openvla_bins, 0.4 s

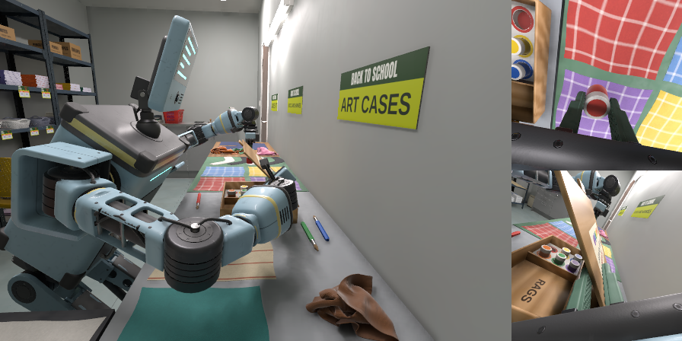R 53 23 896, -9 -21 97, 73 -68 -7, 17. L -30 -73 1341, -2 97 23, -6 -23 97, 34. Base. Camera 398, 2 -97 -23

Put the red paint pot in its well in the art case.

150 113 126 129 123 175 38 128 128 128 128 128 128 71 128 128 128
